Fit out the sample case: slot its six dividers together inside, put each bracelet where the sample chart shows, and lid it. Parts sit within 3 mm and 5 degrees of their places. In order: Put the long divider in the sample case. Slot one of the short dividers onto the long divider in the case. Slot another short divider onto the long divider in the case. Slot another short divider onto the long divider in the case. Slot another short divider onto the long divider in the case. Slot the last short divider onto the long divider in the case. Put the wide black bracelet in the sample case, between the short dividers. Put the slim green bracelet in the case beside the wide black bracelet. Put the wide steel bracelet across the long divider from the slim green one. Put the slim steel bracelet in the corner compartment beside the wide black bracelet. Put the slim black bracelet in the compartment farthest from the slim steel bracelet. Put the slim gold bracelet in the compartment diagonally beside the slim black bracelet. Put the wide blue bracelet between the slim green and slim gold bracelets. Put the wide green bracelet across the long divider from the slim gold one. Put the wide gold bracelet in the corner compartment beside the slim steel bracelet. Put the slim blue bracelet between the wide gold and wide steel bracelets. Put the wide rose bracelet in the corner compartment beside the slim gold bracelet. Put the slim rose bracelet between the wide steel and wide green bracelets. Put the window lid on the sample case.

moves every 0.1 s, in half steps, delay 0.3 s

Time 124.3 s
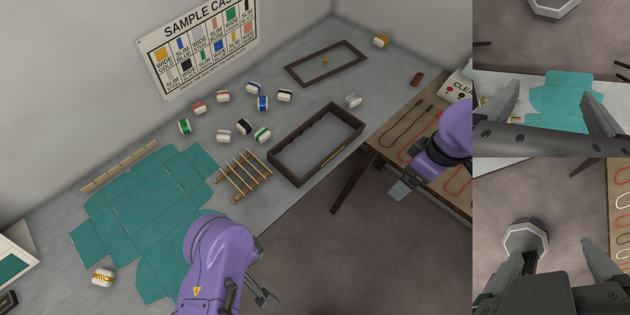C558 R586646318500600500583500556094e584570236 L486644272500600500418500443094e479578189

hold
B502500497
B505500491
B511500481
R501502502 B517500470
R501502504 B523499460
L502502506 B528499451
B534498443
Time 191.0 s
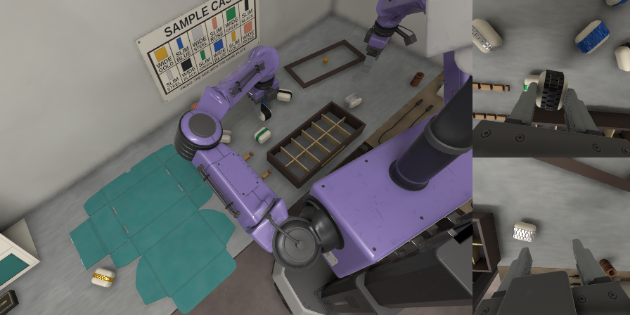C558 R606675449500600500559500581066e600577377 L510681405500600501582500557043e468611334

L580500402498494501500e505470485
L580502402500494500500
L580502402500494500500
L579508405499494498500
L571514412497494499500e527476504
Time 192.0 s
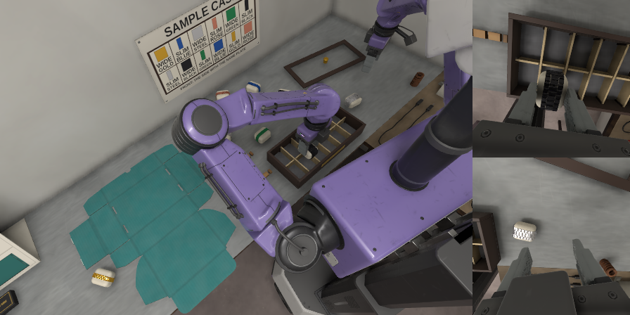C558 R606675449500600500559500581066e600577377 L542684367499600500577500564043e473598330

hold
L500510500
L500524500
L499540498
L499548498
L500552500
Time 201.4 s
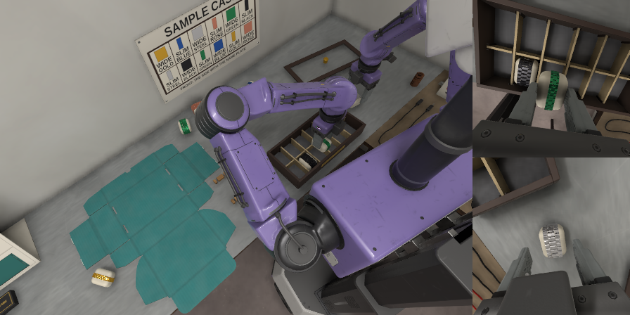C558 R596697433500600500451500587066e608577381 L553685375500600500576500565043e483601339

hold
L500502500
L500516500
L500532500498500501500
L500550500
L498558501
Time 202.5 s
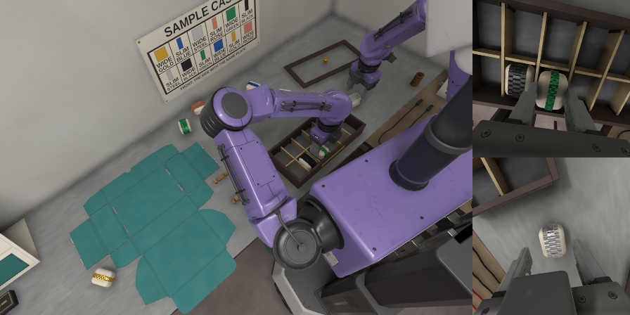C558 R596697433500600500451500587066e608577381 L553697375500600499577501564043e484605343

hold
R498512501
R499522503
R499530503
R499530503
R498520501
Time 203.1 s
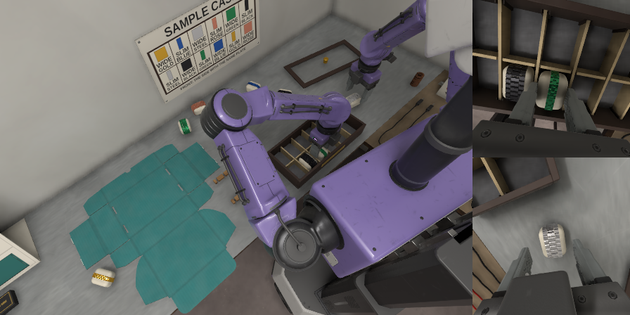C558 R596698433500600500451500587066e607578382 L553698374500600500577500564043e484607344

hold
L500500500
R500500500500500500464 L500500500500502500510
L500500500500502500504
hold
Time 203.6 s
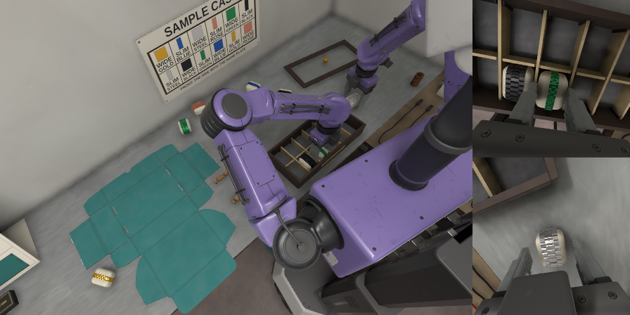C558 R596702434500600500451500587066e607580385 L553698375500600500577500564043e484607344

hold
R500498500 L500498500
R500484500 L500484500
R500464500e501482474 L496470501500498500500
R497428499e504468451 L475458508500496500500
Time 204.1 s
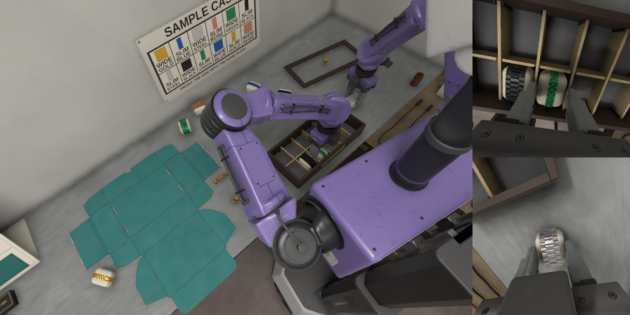C558 R596702434500600500451500587043e607580385 L553698375500600500577500563047e484607344

R493404492500502500500e508460432 L446458515500494500519
R474404478500510500500e501460425 L413468525500486500500
R456424464500518500500e484470425 L391482530500476500500
R443452454500528500500e467482433 L381494536500470500500
R440474451498538501500e460490442 L377498537500468500500
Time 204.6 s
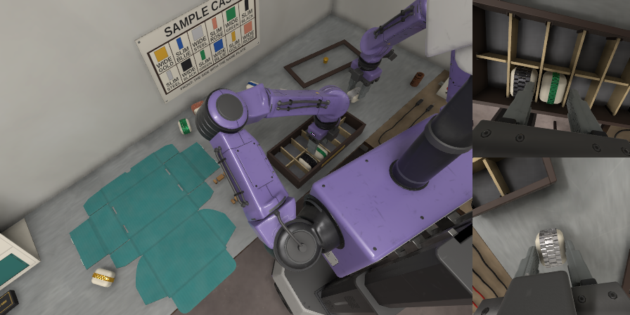C558 R595689433500600500451500587043e608573374 L547691376500600500576500565066e478604338

R440488451498544501500 L377500537501468502500
R440496451498546501500 L377500537501468502500
R440500451500546500500e471500460 L377500537501470502500
R441500448500544500500e488498468 L377500537500470500500
R442500450500544500500e499496477 L376500535500470500500
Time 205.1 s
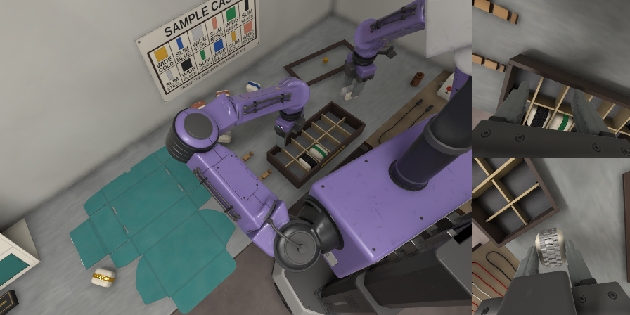C558 R583681423500600500475500597044e599571361 L520690384500600500558500581066e464606327

R440498451498544501500e502496482 L379500537501468502500
R440500451499546503500e500498485 L379500537501468502500
R440500451499546503500e499498486 L379504537501468502500
R442500450500546500500e497500486 L383514535500470500500
R442498450500544500500e498500490 L392524531501472502500
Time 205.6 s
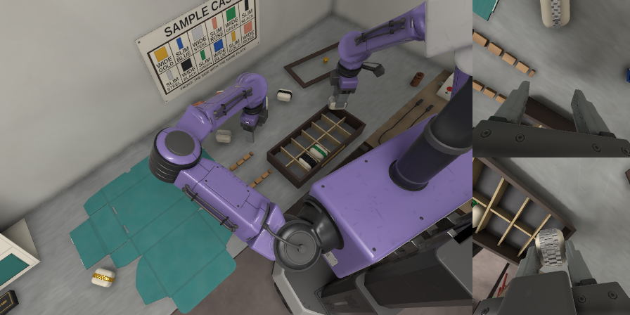C558 R569681412500600500510500599044e597570355 L492690393500600500537500593066e457609320

R440498451498544501500e497500493 L423532524501478502500
R441500452499544503500e494502496 L456534515501484502500
R442502452499544503500e488504492 L485526506
R442506452500544500500e484506493
R445510453500544500500e482508498
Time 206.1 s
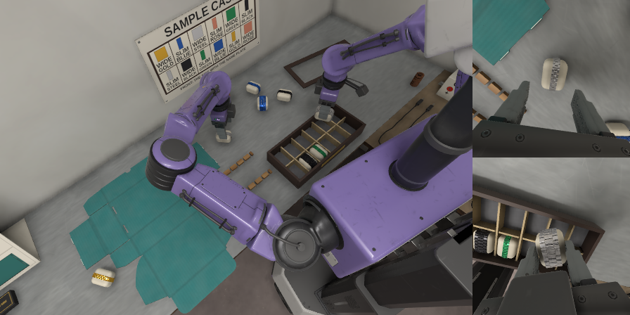C558 R556681400500600500544499590044e596570352 L469694399500600500516500599066e455615321

R448514456500542500500e481508505
R462518468499534503500e485508510
R477518481499522503500e487508511
R493514492498512501500e493506509
Re498502505
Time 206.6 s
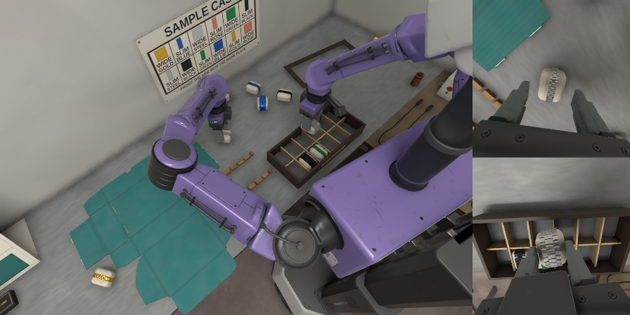C558 R545683391501600501570499572044e593572351 L468697400500600500514500599066e455616321

R500500500
hold
hold
R500510500
R500524500e491506516
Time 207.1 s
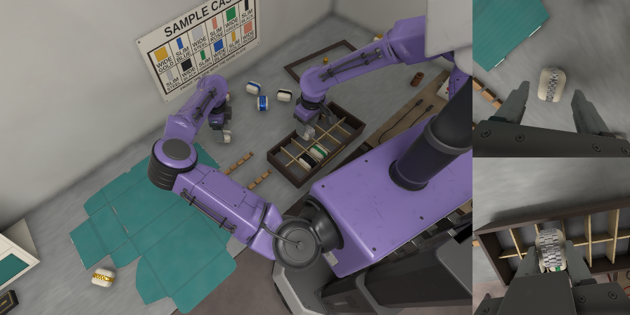C558 R542685388500600500577500564043e591573352 L468697400500600500514500599066e455616321

R500540500e486512531
R500548500e486514542
R500552500e484518543
R500548500e486518540
R500538500e489516532
R500526500e494510524
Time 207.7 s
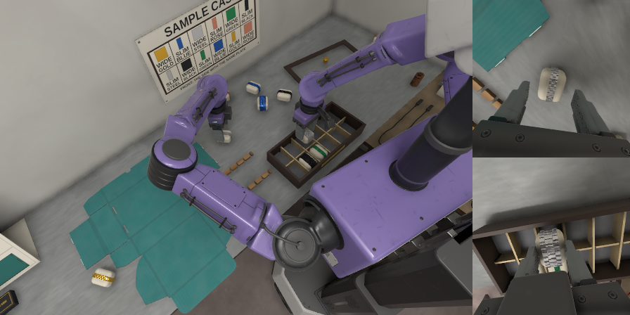C558 R541691388500600500577500564043e589574357 L468697400500600500514500599066e455616321

R502514499e496506512
Re500502504
hold
hold
L500510500
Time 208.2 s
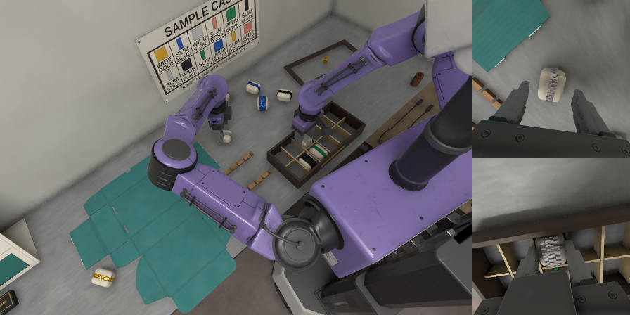C558 R541700388500600500577500564043e586578364 L468697400500600500514500599066e455616321

L502522499
L502530499
L503530501500502500500
hold
L500510500
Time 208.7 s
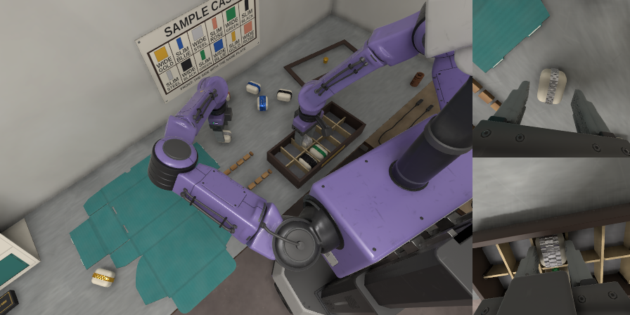C558 R542700388500600500577500564043e586578364 L468700400500600500514500599066e455617322

hold
R499500498502500499510 L500500500500500500464
R499500498502500499504
hold
hold
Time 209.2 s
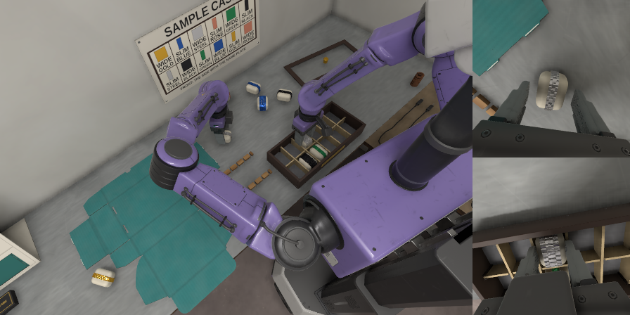C558 R542700388500600500577500564052e586578364 L468702400500600500515500599051e455618322

R500498500 L500496500
R500486500e517494511 L500484500
R500470504e530488516 L500468500
R497456519e544486530 L502436499e499478486
R494452541500496500519e541490533 L507410495e501466480
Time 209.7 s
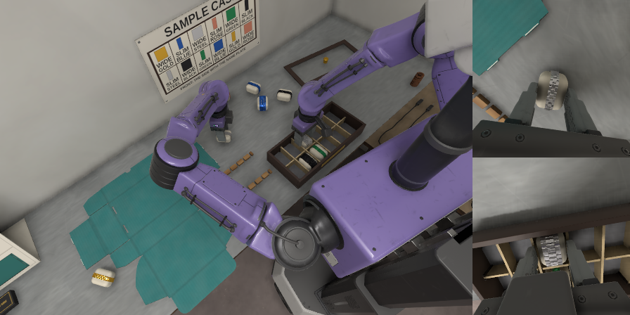C558 R541699388501600501577499564047e586578364 L468702400500600500515500599043e455618322

R488460569500488500500 L529404480500504500500e502456471
R483474595500478500500 L555418464500510500500e502454467
R479488611500470500500 L580446447498520501500e500462466
R478496618500468500500 L594470438498528501500
R476500621500466500500 L602490430497534499500
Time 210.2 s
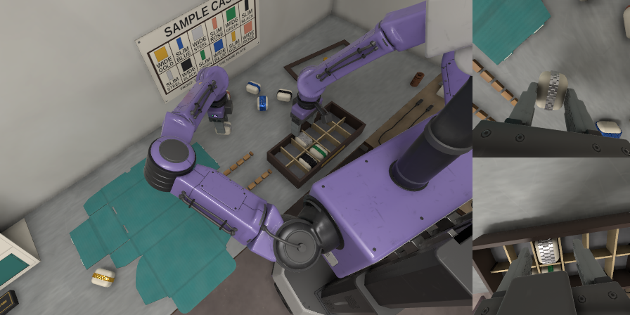C558 R540691396500600500574500567066e593576370 L471686398500600501516499599043e455612319

R476502621501466502500 L605498429497536499500
R476502621503466501500 L605500429497536499500e502486489
R476506621503466501500 L603500429499536498500e504488494
R479514616503468501500 L603500429499534498500e506488500
R479526605501470502500 L603500429499534498500e514484508
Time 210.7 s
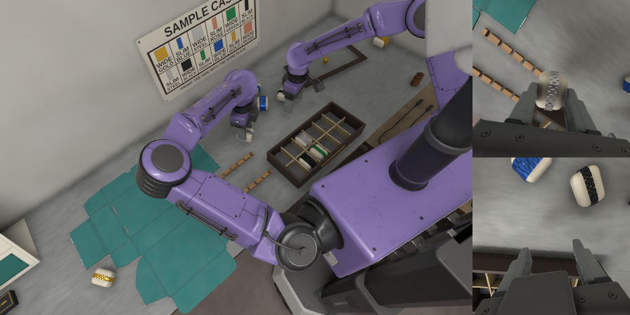C558 R535690423500600500554500584066e594586386 L492681384499600500538500592043e455605312

R485534572501476502500 L605500429497536499500e519482516
R490534540502482499500 L605502429497536499500e524482523
R495522515 L602508430499534498500e527486530
R494510502503496501500 L593516436499532498500
R497500499 L569522452499526498500
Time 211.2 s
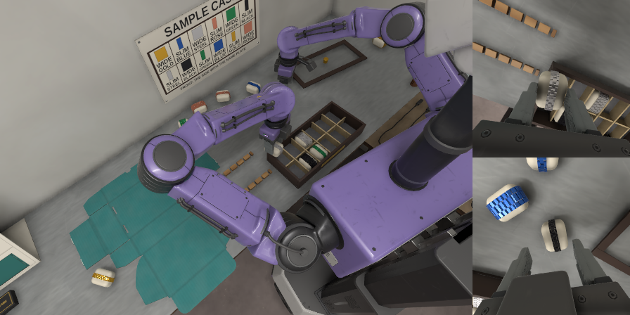C558 R531695446500600499533501594066e591604400 L518681367499600500564500577043e459600313

L544524470499518498500
L520518486
L509510494500504500500
hold
R500500500
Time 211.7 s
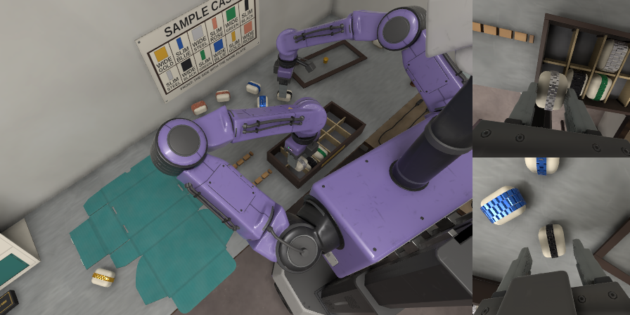C558 R530697447500600500532500595066e590605400 L532685357500600500577500564043e464599320

hold
L500502500
L498512501
L499524498
L500536500
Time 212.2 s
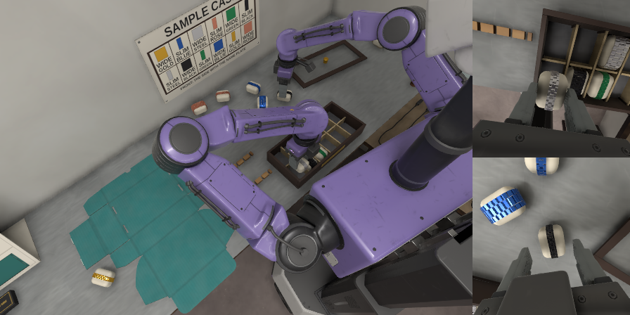C558 R530697447500600500532500595066e590605401 L532685357500600500577500564043e464599320

L500542500
L500538500
L500528500
L499516498e494514507
Le494512502
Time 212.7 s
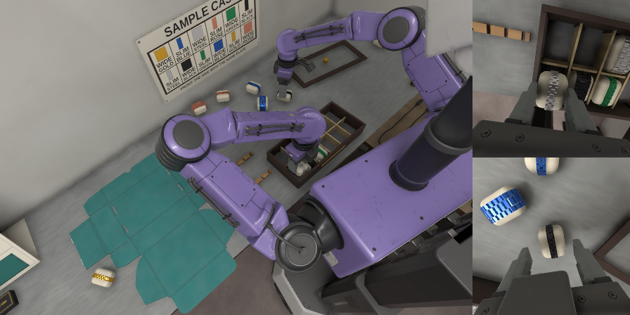C558 R530697447500600501532500595066e590605401 L532692357500600500577500564043e464601323

hold
hold
hold
R500510500
R501522502
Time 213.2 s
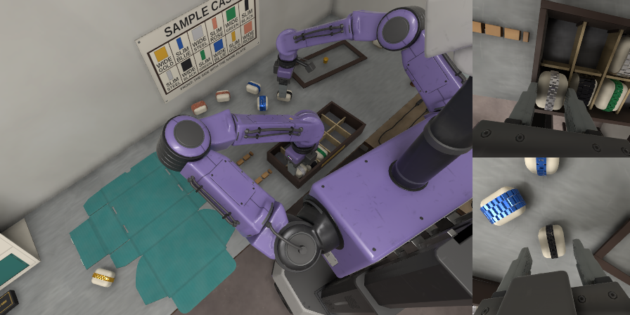C558 R530697447500600500532500595066e590605401 L532695357500600500577500564043e464604325

R501532502
R501530504
R503522501
hold
hold
R500500500500502500464 L502500499499500498510
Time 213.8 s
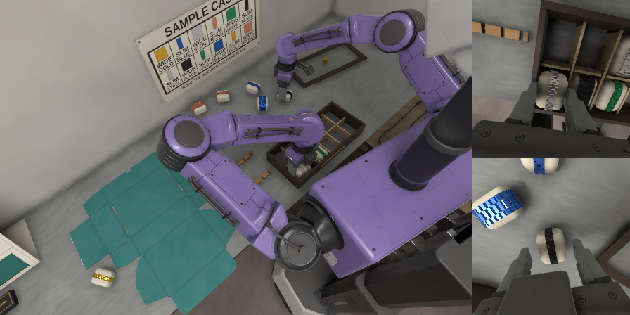C558 R530701447500600500532500595066e589608401 L532695357500600500577500564043e464604325

L500500500499500498504
hold
hold
R499496498 L500498500
R499484498 L491488499
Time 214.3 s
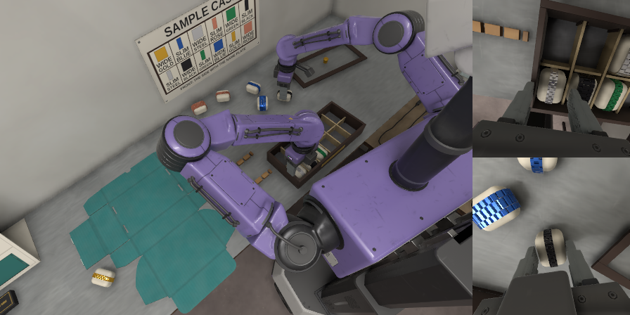C558 R530703447500600500532500595043e589608402 L532695357500600500577500564049e464604325

R500466500 L477476501
R500436500 L446472500501496502500
R505412496 L416476500501494502519
R524404480499504498500 L390486500500490500500
R549416460499510498500 L376492501500488500500e438534396
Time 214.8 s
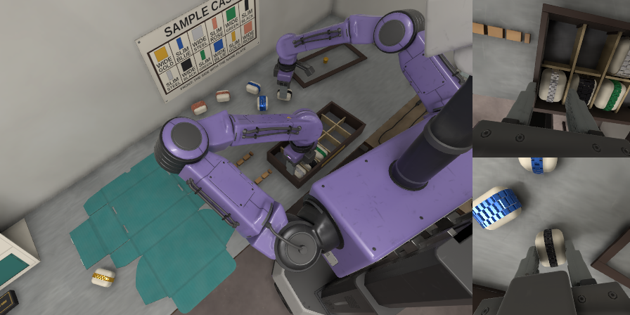C558 R530699447500600500532500595043e590605401 L530692357500600500577500564047e461603320

R574444441499522498500 L369498500500486500500e447542396
R591470430497530499500 L368500498499486503500e454546398
R599488425497536499500 L368500492499486503500
R601496422497538499500 L369500483499486503500
R598500421499540498500e564442445 L371500471501486502500
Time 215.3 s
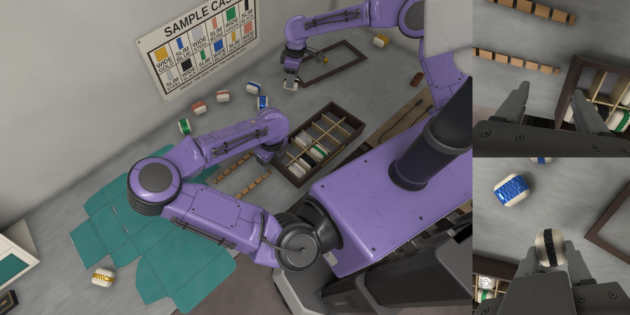C558 R537682442500600501538499593043e598592395 L507690358501600500572499569066e450608302

R598502421499538498500e562450444 L374500459501486502500
R595508424497538499500e555458442 L380500446499486503500
R589514431497534499500e543466445 L385500436499486503500
R566522450497528499500 L390502427499486503500
R541526469499520498500 L394502421498486501500
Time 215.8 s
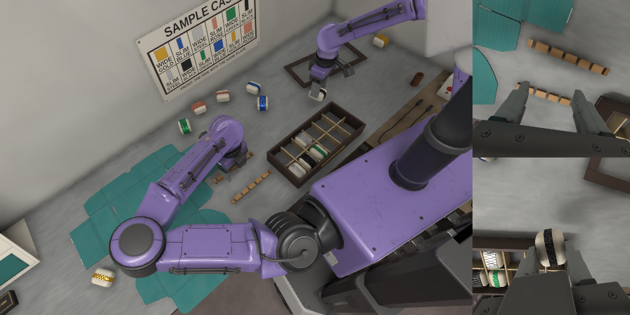C558 R559681425500600501563499578043e613577383 L478690353501600501564499577066e444620277

R518520486 L395502419498486501500
L395502419498486501500
L396502416497486503500
L396500414497486503500
L396500414497486503500
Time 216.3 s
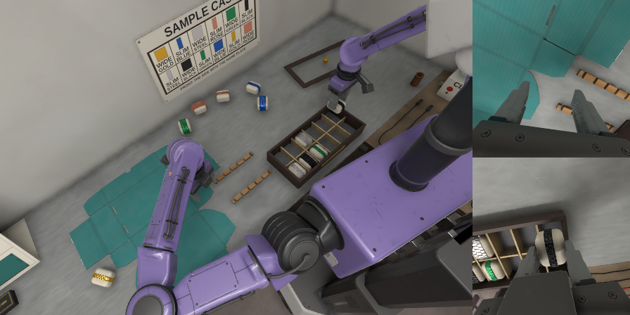C558 R573685414500600500577500564043e619572375 L454690337501600501555498583066e449642253

L396500416498486501500
L396500416498486501500
L396500416498486501500
L396500416496486501500
L394500417497486503500
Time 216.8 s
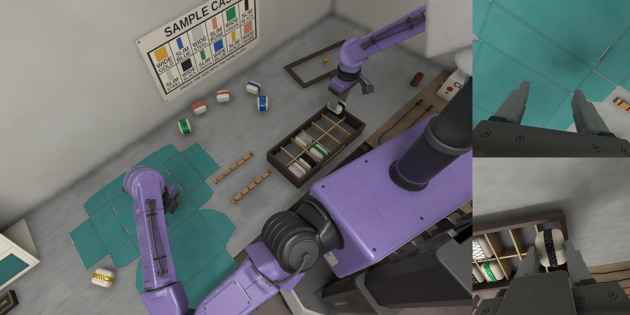C558 R573685414500600500577500564043e618572375 L428690316501600501545498589066e460658241

L394500417499486503500
L396500414499486503500
L396500416498486501500e488502518
L396502416498486501500
L400510421499486503500
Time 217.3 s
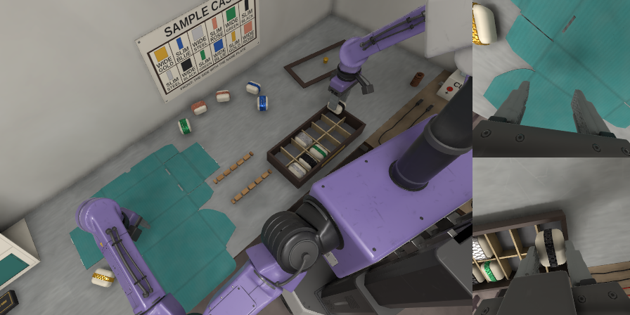C558 R573685414500600500577500564043e618572375 L405690297501600501536499593066e461659240

L409522426499486503500e479480519
L434530446499490503500e485482512
L459532467499492503500e491486506
L482524486e499500503
hold
